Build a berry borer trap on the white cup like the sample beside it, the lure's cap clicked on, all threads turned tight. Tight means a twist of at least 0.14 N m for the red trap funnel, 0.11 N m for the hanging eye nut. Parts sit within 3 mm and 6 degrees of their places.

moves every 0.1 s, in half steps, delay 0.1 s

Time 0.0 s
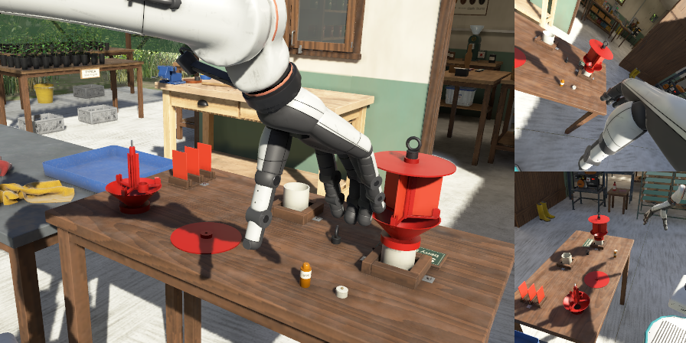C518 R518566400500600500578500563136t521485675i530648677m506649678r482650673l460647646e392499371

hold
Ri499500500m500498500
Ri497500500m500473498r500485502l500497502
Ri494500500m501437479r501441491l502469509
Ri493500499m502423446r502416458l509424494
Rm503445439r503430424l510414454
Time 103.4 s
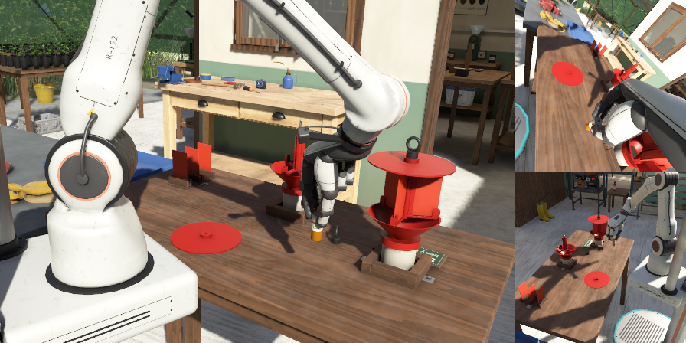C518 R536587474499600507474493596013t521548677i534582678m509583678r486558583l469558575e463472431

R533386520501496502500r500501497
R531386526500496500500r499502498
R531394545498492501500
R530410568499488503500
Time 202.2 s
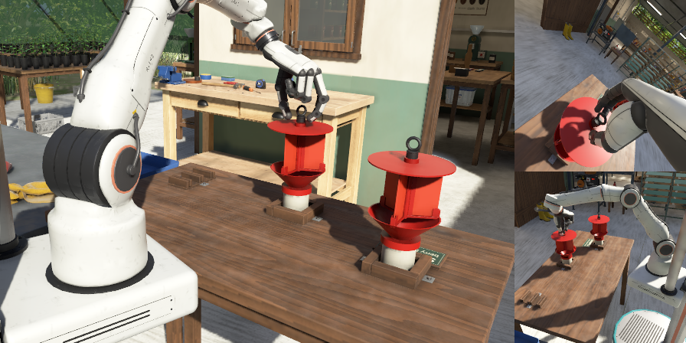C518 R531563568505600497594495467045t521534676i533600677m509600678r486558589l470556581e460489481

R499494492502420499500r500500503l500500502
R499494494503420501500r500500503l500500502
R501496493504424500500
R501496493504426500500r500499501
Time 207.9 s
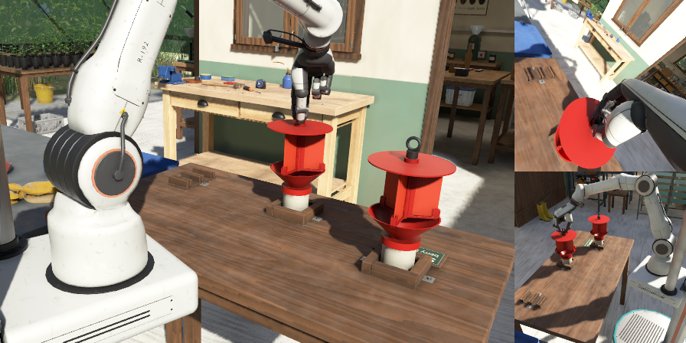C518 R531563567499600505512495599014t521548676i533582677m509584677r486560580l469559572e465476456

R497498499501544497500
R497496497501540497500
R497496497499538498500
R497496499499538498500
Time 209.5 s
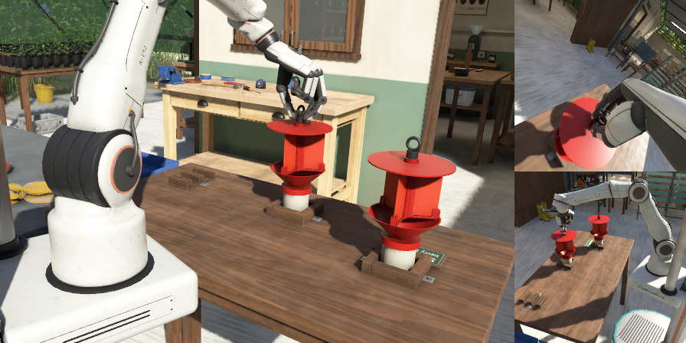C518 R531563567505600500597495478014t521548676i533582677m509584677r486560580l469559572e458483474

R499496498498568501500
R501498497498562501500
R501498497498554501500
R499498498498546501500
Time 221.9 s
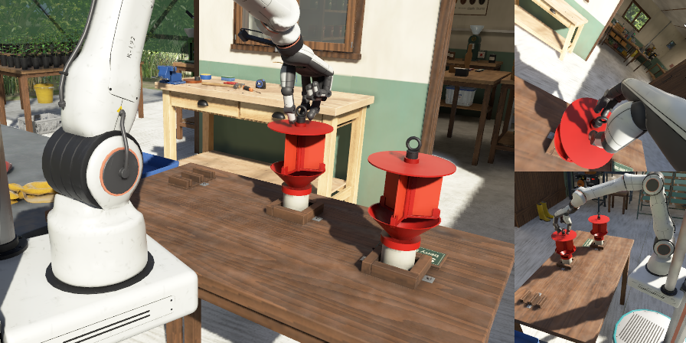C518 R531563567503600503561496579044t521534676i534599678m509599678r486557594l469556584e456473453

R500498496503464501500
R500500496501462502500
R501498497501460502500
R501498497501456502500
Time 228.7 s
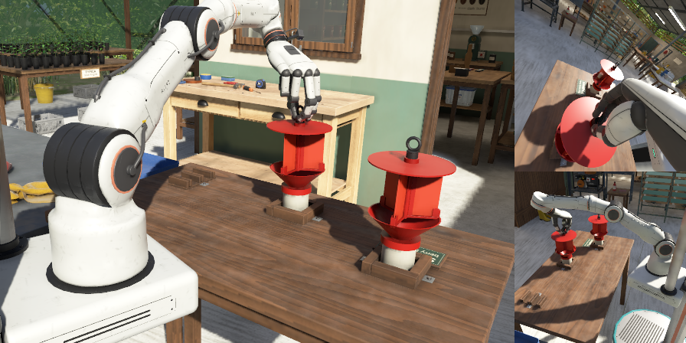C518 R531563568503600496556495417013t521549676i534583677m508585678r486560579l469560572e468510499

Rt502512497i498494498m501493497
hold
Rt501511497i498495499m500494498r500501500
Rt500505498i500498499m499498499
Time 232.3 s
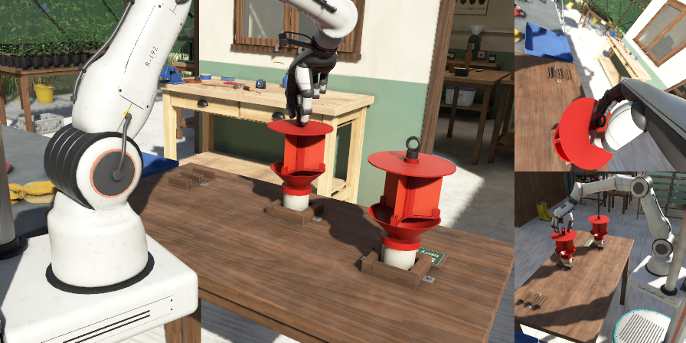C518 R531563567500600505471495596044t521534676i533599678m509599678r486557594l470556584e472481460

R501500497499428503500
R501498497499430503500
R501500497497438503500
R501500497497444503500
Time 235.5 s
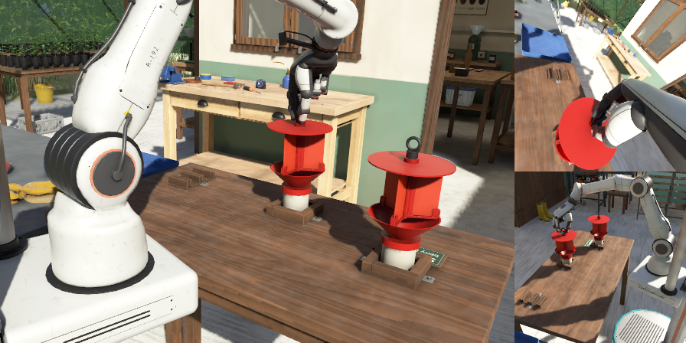C518 R531563567498600504489496599014t521547676i533581677m509583677r486559580l469559573e472481461

R497496499503558497500r499502499
R497496499500552496500
R497496499500546496500
R497496499501542497500
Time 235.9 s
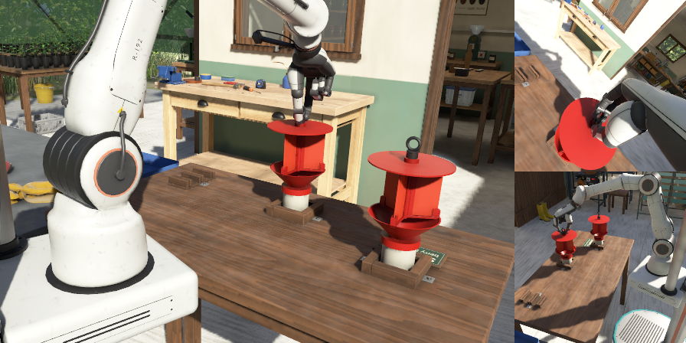C518 R531563567501600504532496595014t521547676i533582677m509583677r485561579l469560572e462475454

R498496496501540497500
R497496497501538497500
R497496499499536498500
R497496499499536498500
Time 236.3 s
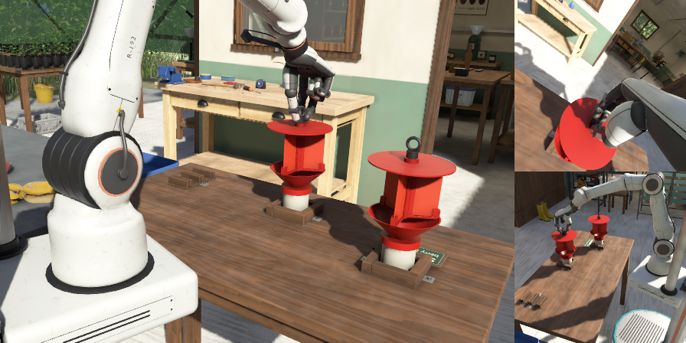C518 R531563567502600505558495581014t521547676i533582677m509583677r485561579l469560572e457473452

R498496501499540498500
R499496498499544498500
R499496498499552498500
R500496500499560498500
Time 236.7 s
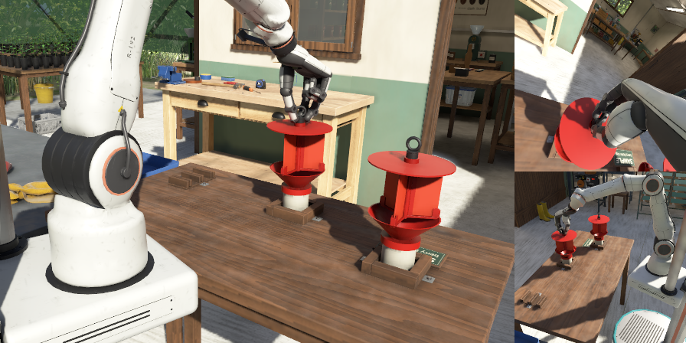C518 R531563567503600503581496559014t521547676i533582677m509583677r485561579l469560572e455474454

R499494503499570498500
R500494500499580498500
R500496500498584496500
R501496502499582498500
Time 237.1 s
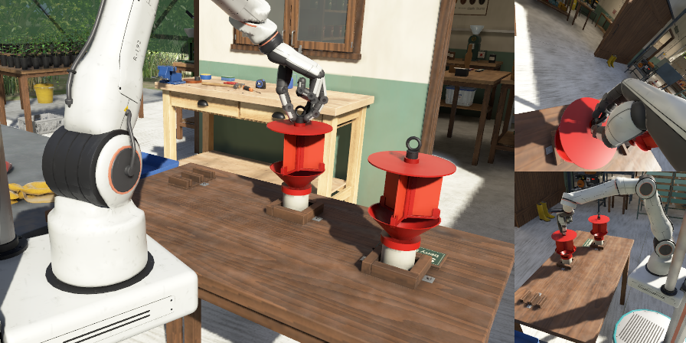C518 R531563567504600501600495507014t521547676i533582677m509583677r485561579l469560572e455477463

R500494500497578499500
R499496498497576499500
R500496500498572501500
R502496499498566501500
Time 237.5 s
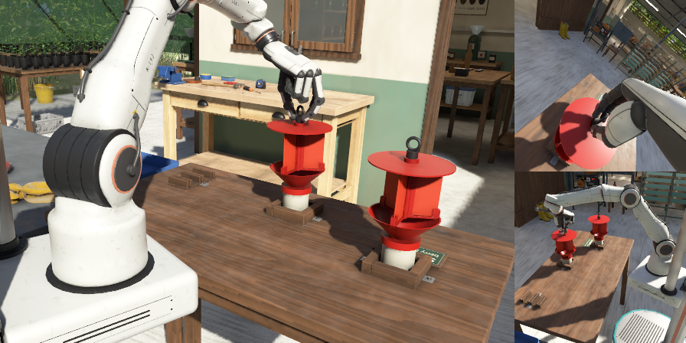C518 R531563567505600498587495451014t521547676i533582677m509583677r485561579l469560572e460489481

R503498497498558501500
R500498496498548501500
R498498496500536500500
R499498498501520502500
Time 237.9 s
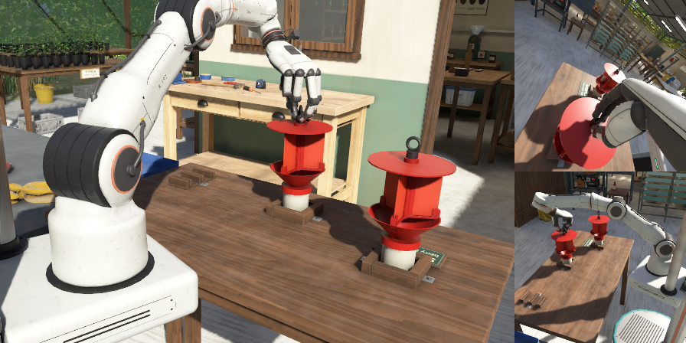C518 R531563567504600496560494420014t521547676i533582677m509583677r485561579l469560572e466506496

hold
Rt502514496i499493498m499493497
Rt502512496i499494498m499494497
Rm500494498
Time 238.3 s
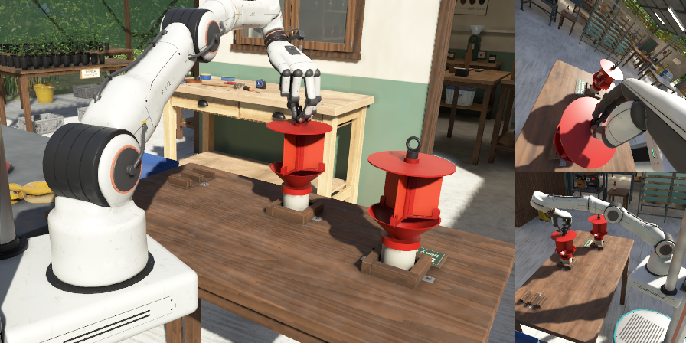C518 R531563568503600496556495417014t521547676i534582678m509583677r485561579l469560572e468511499

hold
R499496494
hold
hold
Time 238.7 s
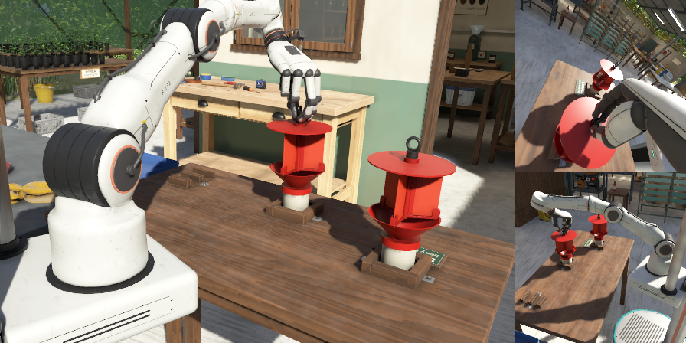C518 R531563567503600495556495417015t522547676i534582677m509584678r485561579l469560572e468511499

hold
R498494496500498500500t500508498i499496499m500496498
R498494496500496500500t500502500i500499500m500499500
R500496496502494499500t500499500i500501500m500501500
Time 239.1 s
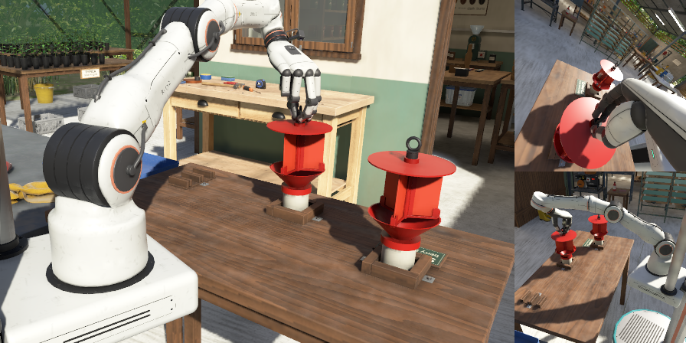C518 R531563568503600495557494418015t521546676i534582678m509584678r485561579l469560572e468511499

R500496496500490500500t500499500i500501500m500502500
R500496496500486500500t500498500i500502500m500502500
R498496496500482500500t500498500i500502500m500502500
R498496496500468500500t500493500i500510500m500509500r500499502l500499502
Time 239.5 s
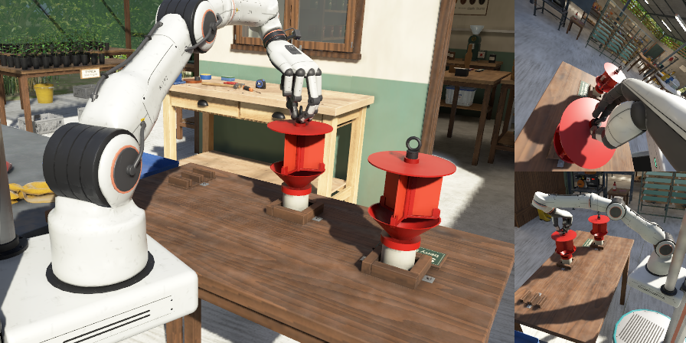C518 R531563567503600495565494425021t521544676i534585678m509586678r485561579l469560572e466505495

R498498496502452499500t500489500i500517499m500513499r501495505l501496504
R498496495502440499500t500491500i500513500m500511500r500499507l500498506
R496496495502434499500t500496500i500506500r500499505l502497506
R497496497502428499500r500500503l501499508
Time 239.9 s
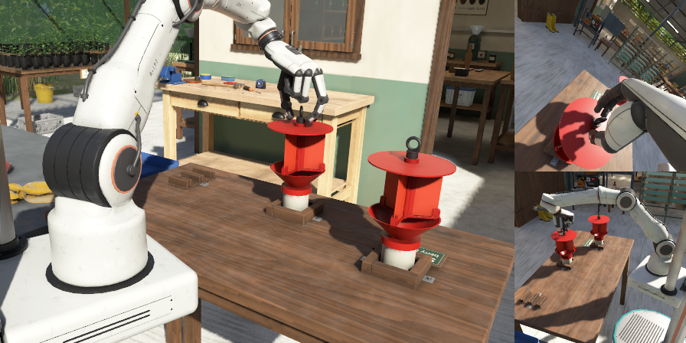C518 R531563567504600497588495453044t521534676i534600678m509599678r486558585l469557577e462493486

R498496496502424499500r500501505
R498496495502420499500r500501505
R498496495502418499500r500500503
R499496494502420499500r500499502
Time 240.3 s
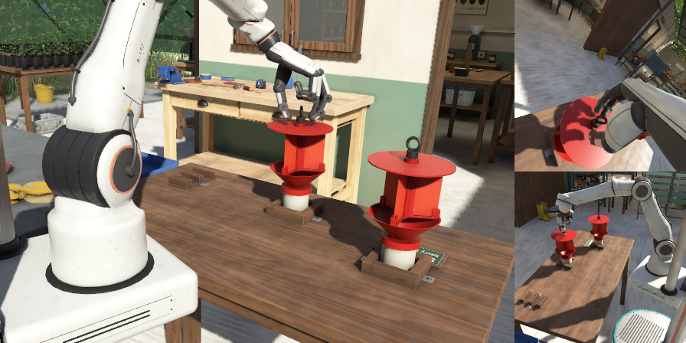C518 R531563567505600499599495510044t521534676i534599678m509599678r486559591l470555584e456480468

R499496494503426501500r500499502
R501498493503436501500r500499502
R501496493504446500500
R501496493504454500500
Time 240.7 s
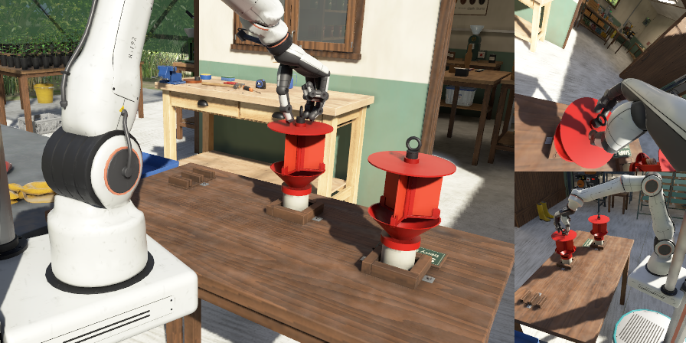C518 R531563567504600502581496559044t521534676i534599678m509599678r486557593l470555584e455474456

R502496495502458499500
R502498495500462500500
R502498495501466502500
R502498495503464501500
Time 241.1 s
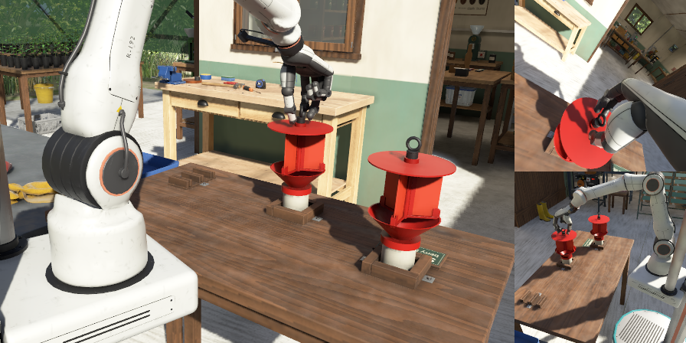C518 R531563567504600503559495581044t521534676i534599678m509599678r486557593l470555584e456473452

R502498495503464501500
R503498497501464502500
R501500497501460502500
R501500497501456502500
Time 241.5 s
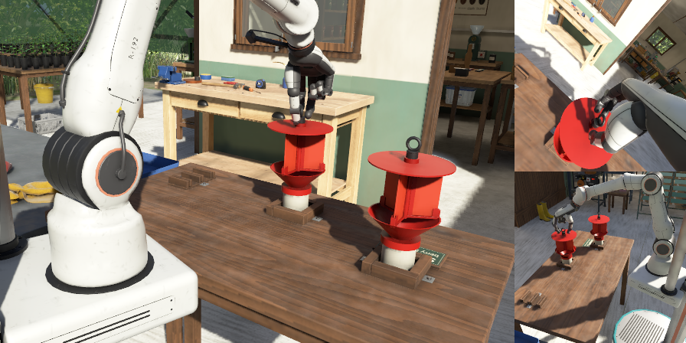C518 R531563567502600505530495595044t521534676i534599678m509599678r486557594l470555584e461475453

R500498496501452502500
R500498496501444502500
R503500497499438503500
R503500497499432503500
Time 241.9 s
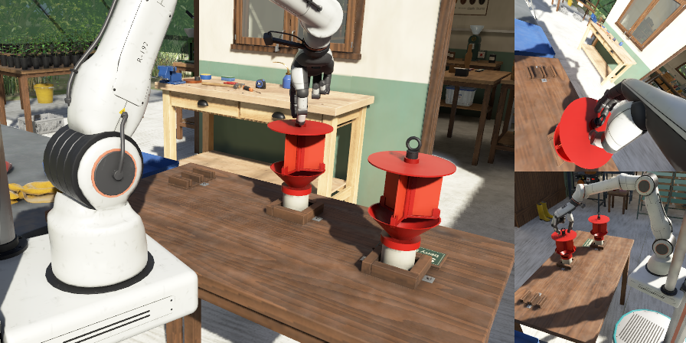C518 R531562567501600505496495600044t521534676i534599678m509599678r486557594l470555584e466477456

R503500497499424503500
R501498497499424503500
R501500497499426503500
R501500497497432503500
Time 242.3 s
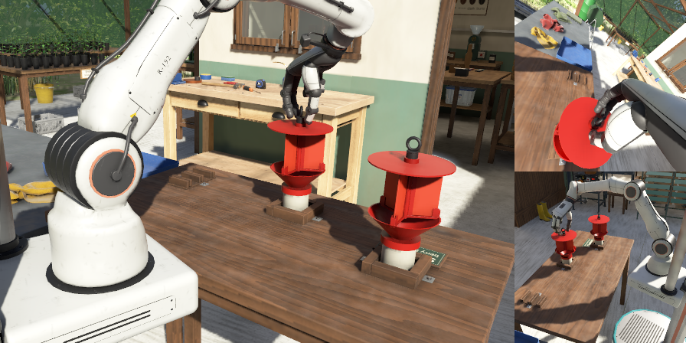C518 R532562567499600505443495582044t521534676i534599678m509599678r486557594l470555584e480487466

R501500497497440503500
R499502498497448503500
R497502497497458503500
R497500499497466503500
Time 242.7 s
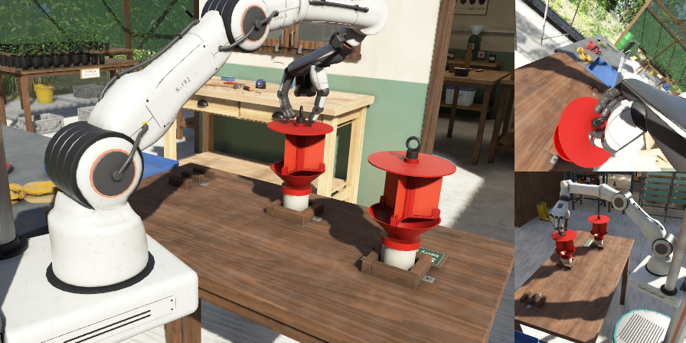C518 R532562567496600504412495547044t521534676i534599678m509599678r486557594l470555584e493508480

R498500496496478502500
hold
hold
hold
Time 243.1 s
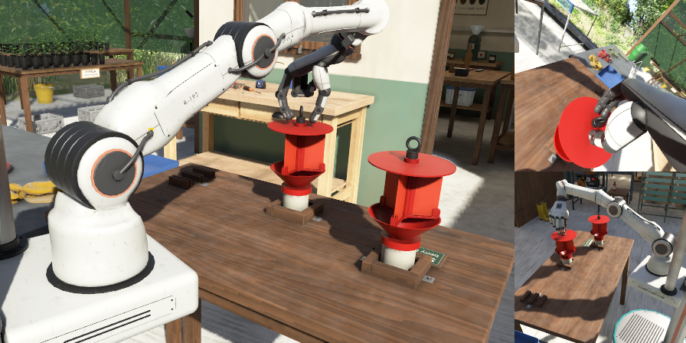C518 R532563567496600502408495539044t521534676i534599678m509599678r486557594l470555584e496516484

hold
hold
hold
R497500497
hold
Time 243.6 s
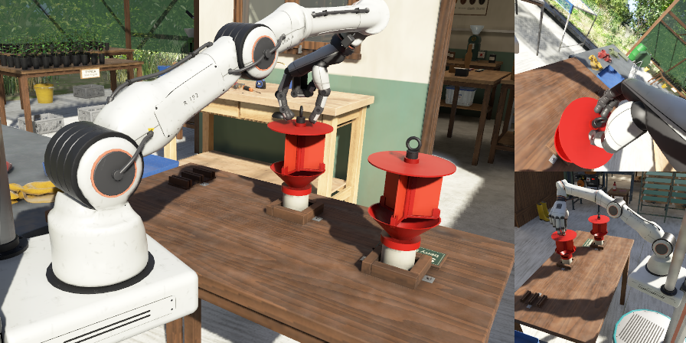C518 R532563567495600502408495539044t521534676i534599678m509599678r486557594l470555584e496517485

hold
hold
Rt500503500i500496500m500495500
Rt500509500i500491500m500490500
Rt500510500i500489500m500488500
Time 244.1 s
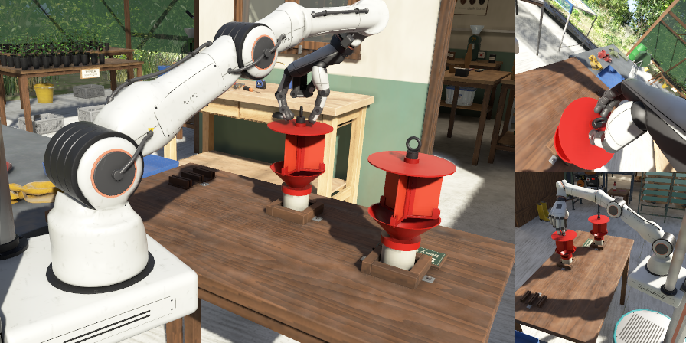C518 R532563567495600502408495539040t521536676i534597678m509597678r486557594l470555584e496517485

Rt500510500i500489500m500489500
Rt500508500i500495500m500495500
Rt500502501i500495500m500496500
Rt500502498i499499499m499497498r500500499
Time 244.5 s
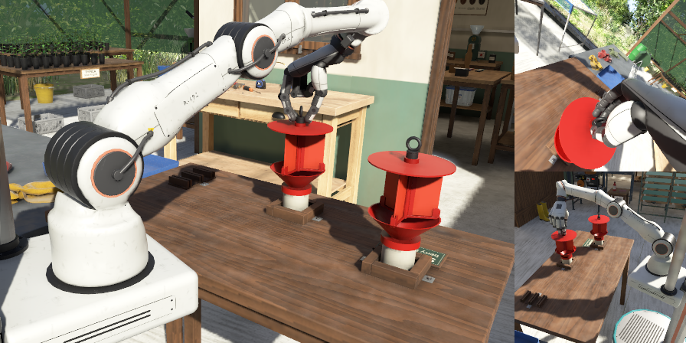C518 R532563567495600502408495539019t521546677i534586678m509586678r486557594l470555584e496517485

Rt501510496i499495498m499493496r500500496l501501497
Rt502519493i498493497m499490495l501501496
Rr500500496
R498498496500504500500t501518495i499493498r500500496l501501496
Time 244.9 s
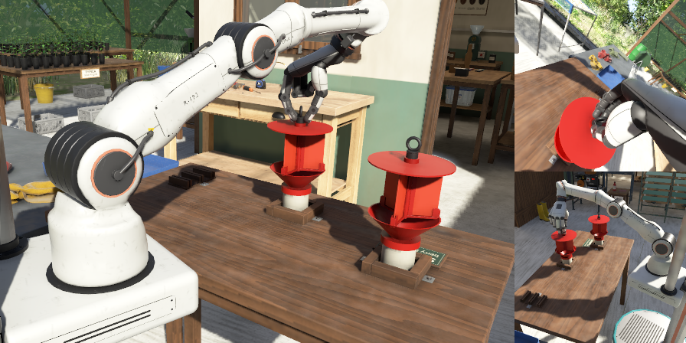C518 R532563567495600502408495539014t522548675i533583677m508584677r486557590l470556581e496517485

R498498496500520500500t501512497i499495499m500493498r500500496
R498498496502532499500t500510497i499496499r500501496l500501497
R498498496502544499500t501512496r500501496l500501497
R500498496502554499500t501515496i499494498m500492497r500501496l500501497
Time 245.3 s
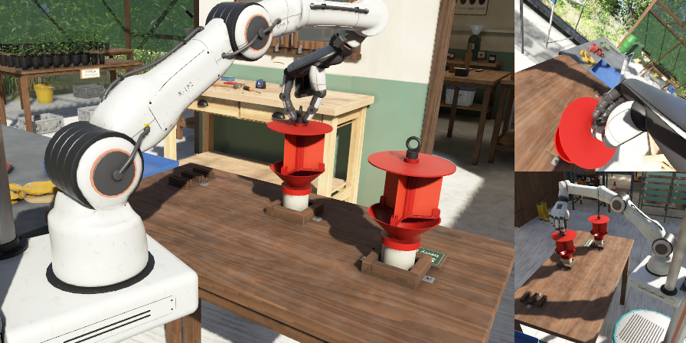C518 R531563567495600502419495558014t522547675i533582677m509583677r486558585l470558576e491504478

R498498496504562498500t501518495i499493498m500491496r499501496l500501497
R497498497504570498500l500501497
R497498497504576498500t501519494i499492497m499489496r499502498
R498498496503578497500r500502498
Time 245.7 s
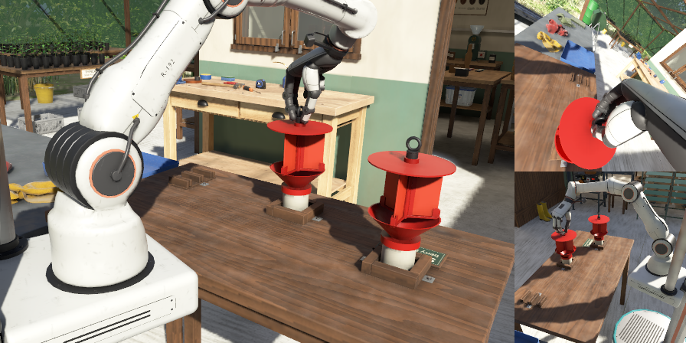C518 R531563567496600503452495588014t522548676i533582677m509584677r486559581l469559573e482490469

R497498497503576497500
R495498498503570497500
R497498497503564497500
R497498499501556497500
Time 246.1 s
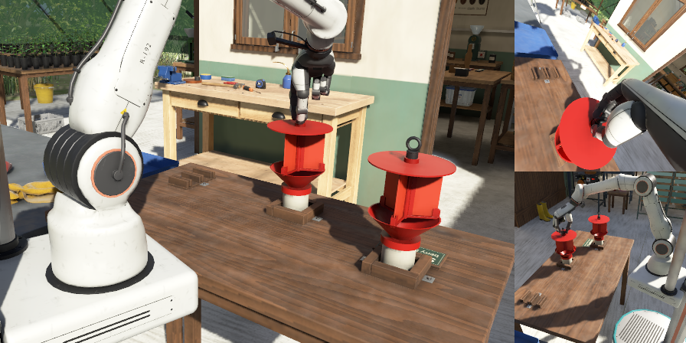C518 R531563567499600505505495600013t522548676i533581677m508583678r486560580l469559572e468478458

R497498499501550497500
R497498499501546497500
R497498499501540497500
R497498499498538496500
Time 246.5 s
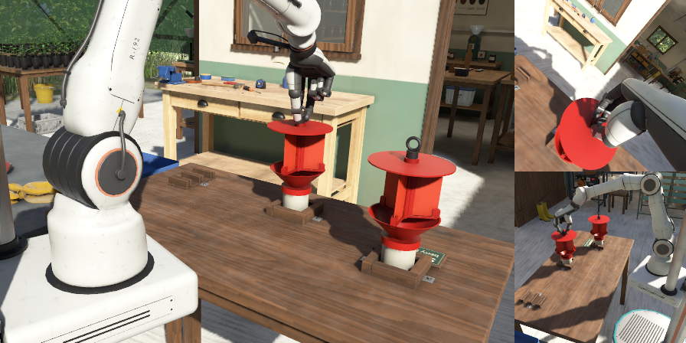C518 R531563567501600505541495591013t522548676i533581677m508583678r486560580l469559572e460474453

R497496499498538496500
R497496499501536497500
R499498498499536498500
R499498498499540498500
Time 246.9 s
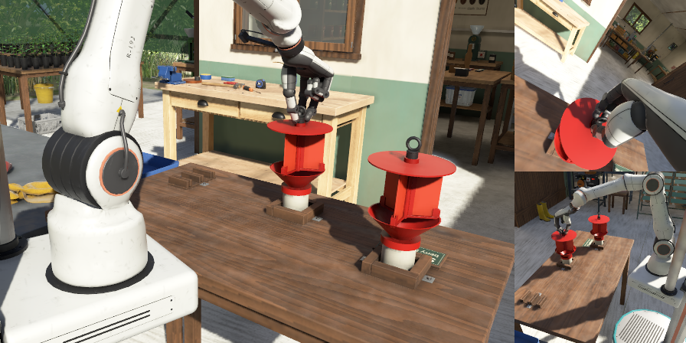C518 R531563567503600505565495576013t522548676i533581677m508583678r486560580l469559572e456473452

R498498501499546498500
R498496501499554498500
R500496500499564498500
R500496500499574498500t500518494i498493498r499501499
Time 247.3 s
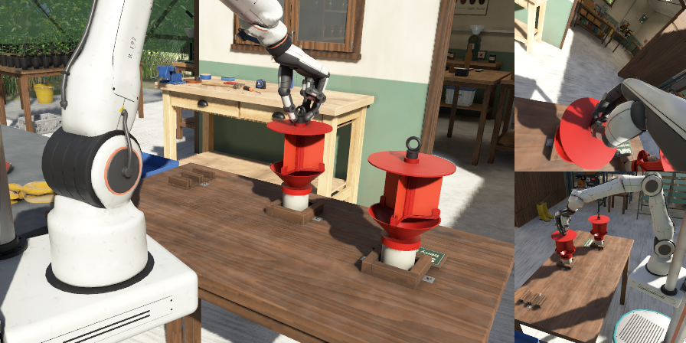C518 R531563567504600503591495540013t522548676i533581677m508583678r486560580l469559572e455475458

R503496501499582498500
R503496501499584498500
R500496500497582499500
R499496498497578499500
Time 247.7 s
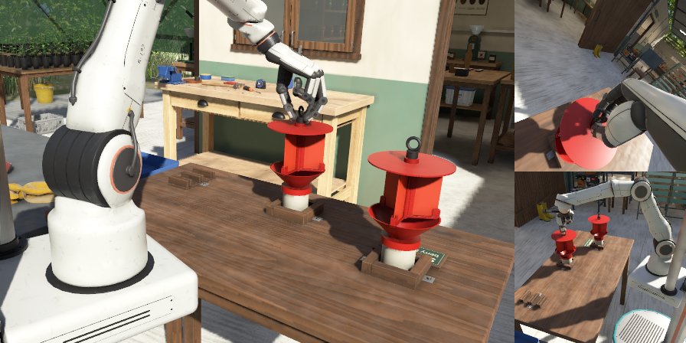C518 R531563567505600500599495487014t521548676i533582677m508583678r485561579l469559572e456480469

R502498499498574501500
R501498497498568501500
R501498497498564501500
R501498497498556501500
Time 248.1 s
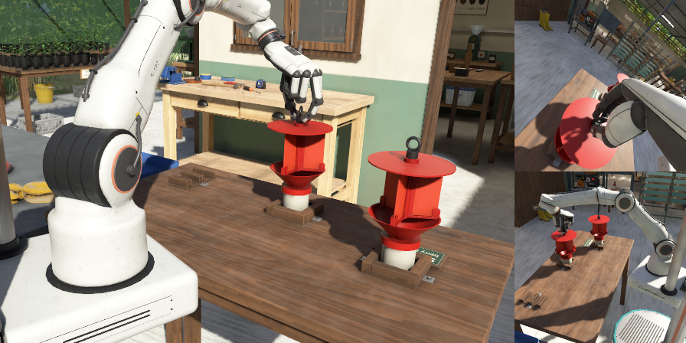C518 R531563568505600497574494433014t521548676i533582677m508583678r485561579l469559572e464499491

R501498497498546501500
R498498496501532502500
hold
hold
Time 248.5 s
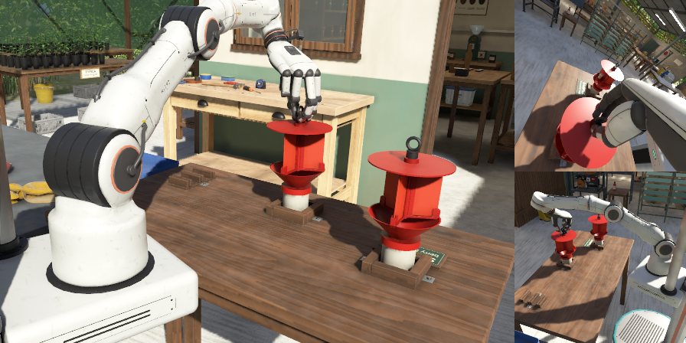C518 R531563568503600496556495417014t521548676i533582677m508583678r485561579l469559572e468511499

R500498496t499515496i499494498m500491496
Rt499511497i499495498m500492497
Rt499506498i500498499m500496498
Rt500501500i499500500m499500500
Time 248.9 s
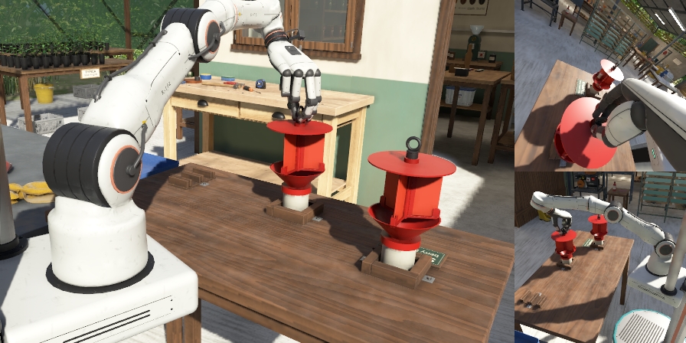C518 R531563568503600496556495417014t521547676i533582677m508583678r485561579l469559572e468511499

Rt500499500i500501500m500501500
Ri500502500m500502500
R498498496500498500500t500499500i500502500m500502500
R498496496t500498500i500503500m500503500
